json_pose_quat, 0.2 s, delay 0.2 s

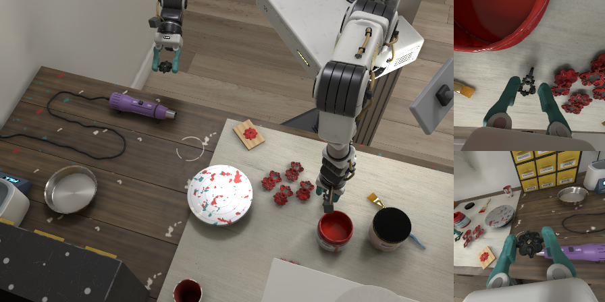R 459 -140 200, 53 76 -37, 82 -57 0, 40. L 212 347 36, 2 1 -100, 57 -82 0, 30. Camera 635 724 1256, -17 -45 -88, -89 45 -6
{"right": {"position": [0.459, -0.140, 0.200], "rotation": [0.258, -0.734, -0.382, -0.498], "gripper": 0.040}, "left": {"position": [0.212, 0.347, 0.036], "rotation": [0.003, -0.955, -0.297, -0.010], "gripper": 0.030}}

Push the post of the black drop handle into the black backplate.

{"right": {"position": [0.460, -0.140, 0.200], "gripper": 0.030}, "left": {"position": [0.225, 0.356, 0.022], "rotation": [0.013, -0.954, -0.297, -0.042], "gripper": 0.018}}
